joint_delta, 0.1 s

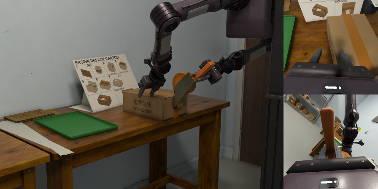R joints -5 42 -64 118 -2 3 -36, 258 103 219, 33 93 -18, 67 -10 73, 22. L joints 61 58 -108 106 -5 -29 85, 497 168 124, 59 -28 -75, -41 -91 2, 60. Torso joints 836. Base. Camera -504 1735 520, 54 -82 -21, -84 -55 0

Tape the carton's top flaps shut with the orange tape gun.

R526506527518465475597478 L496486497488495488500501 B500500500
